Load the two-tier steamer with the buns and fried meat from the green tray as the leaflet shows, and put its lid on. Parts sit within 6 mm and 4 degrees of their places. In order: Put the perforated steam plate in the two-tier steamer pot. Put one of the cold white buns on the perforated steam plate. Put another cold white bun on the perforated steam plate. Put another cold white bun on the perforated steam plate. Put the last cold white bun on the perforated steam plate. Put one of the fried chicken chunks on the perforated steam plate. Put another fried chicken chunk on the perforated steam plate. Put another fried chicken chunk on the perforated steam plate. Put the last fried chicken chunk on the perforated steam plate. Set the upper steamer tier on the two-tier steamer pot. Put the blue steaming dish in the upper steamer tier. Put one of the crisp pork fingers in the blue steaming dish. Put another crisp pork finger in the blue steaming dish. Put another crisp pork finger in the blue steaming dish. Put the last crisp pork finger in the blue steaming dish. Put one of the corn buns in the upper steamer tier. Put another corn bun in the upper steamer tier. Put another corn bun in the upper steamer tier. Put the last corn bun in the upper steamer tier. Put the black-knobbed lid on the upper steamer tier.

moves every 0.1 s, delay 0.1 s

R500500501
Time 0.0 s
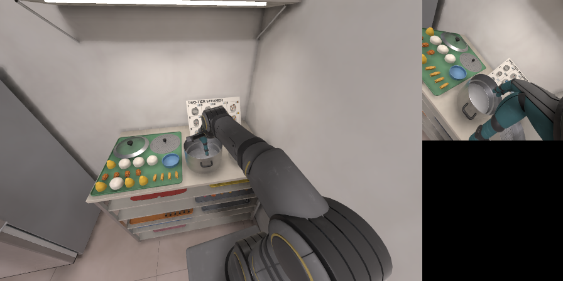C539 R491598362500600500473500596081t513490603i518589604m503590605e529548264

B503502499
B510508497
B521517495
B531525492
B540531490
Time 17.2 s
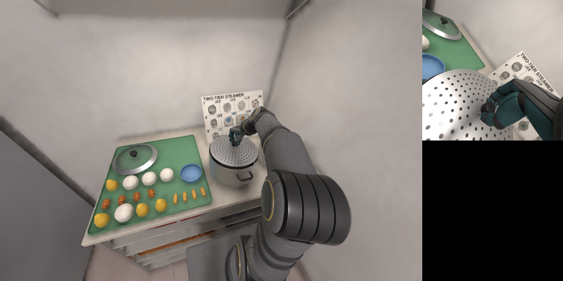C540 R526607372500600501456499590017t513523604i518554606m504552605e530548273

R501536500
R500537500
R500531500
R500525500
R501517500
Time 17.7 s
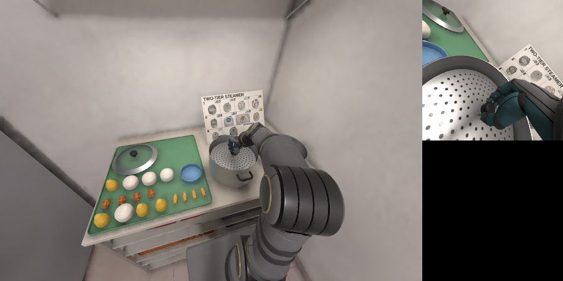C540 R526623372500600503456498590017t513523604i518554605m504552605e530548277

R501513500t501508498i500494498m500498499
R501507500t500503500i500498500m500499500
R500503500t500499500i500501500m500501500
Rt500499500
Rt500498500i500502500m500502500
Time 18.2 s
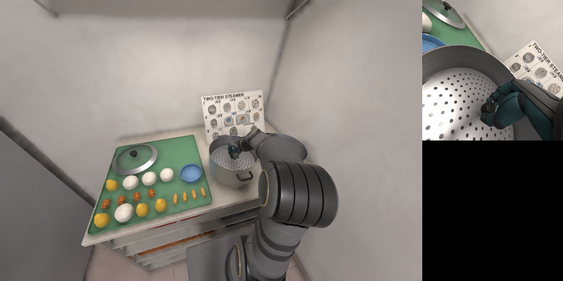C540 R527627372500600503456497590019t513523604i518554606m504553605e530548279

Rt500498500i500502500m500503500
Rt500495500i500506500m500507500
Rt500496500
Rt500498500i500503500m500504500
hold
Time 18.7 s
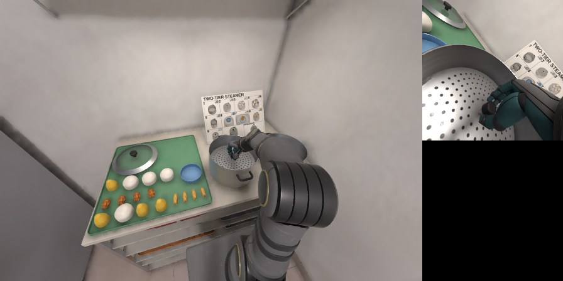C540 R526628372500600503456498590030t513518604i518561606m504560605e530548279

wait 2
R500491501
R498482500t500498500i500502500m500502500
R491470499500499500500t500492500i500508500m500508500
R481464497500498500500t500487500i500513500m500513500
R466463495500496500500t500483500i500517500m500516500
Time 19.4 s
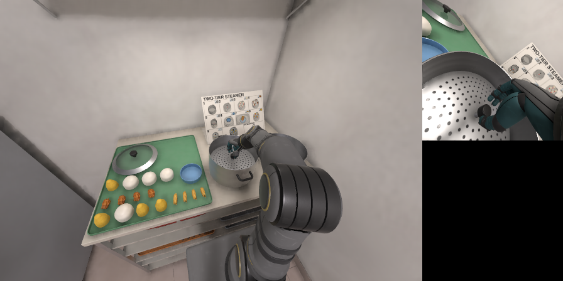C540 R526622372500600503456498590035t512516604i518563606m504563605e530548276

R454469492499494500500t500482500i500516500m500517500
R446480490499493500500i500512499
R442489490499493500500
R440497489499493501500
R439502489499492501500
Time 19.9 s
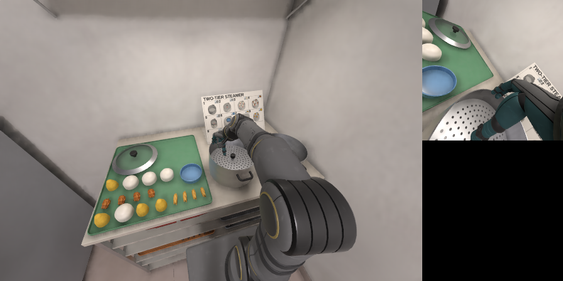C540 R506610368500600502449498586078t512494604i518584605m503584606e529548270

R440509489499492500500
R441514490500492500500
R442518490500493500500
R443519490500493501500
R443519490499493501500
